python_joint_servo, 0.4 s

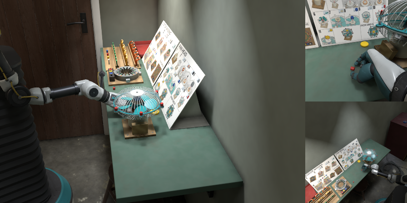R joints 7 13 81 5 -36 64, 548 -323 20, 48 43 -77, 67 -75 0, 13, tips 15 27 124, 15 67 125, 6 44 74, -10 40 66, -22 39 59. Torso joints 439. Base. Camera -88 -1585 848, 47 73 -50, 84 -54 -1
arm.servo_j([0.118, 0.225, 1.412, 0.086, -0.627, 1.121])
arm.gripper.move(0.013)
arm.move_thumb(0.015, 0.027, 0.124)
arm.move_index(0.015, 0.067, 0.125)
arm.move_middle(0.006, 0.044, 0.074)
arm.move_ring(-0.010, 0.040, 0.066)
arm.move_little(-0.022, 0.039, 0.059)
torso.move(0.439)
base.move(0.000, 0.000, 0.000)

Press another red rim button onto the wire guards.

arm.servo_j([0.139, 0.205, 1.358, 0.068, -0.592, 1.116])
arm.move_index(0.015, 0.066, 0.125)
arm.move_middle(0.006, 0.044, 0.075)
arm.move_ring(-0.010, 0.040, 0.065)
arm.move_little(-0.021, 0.039, 0.059)
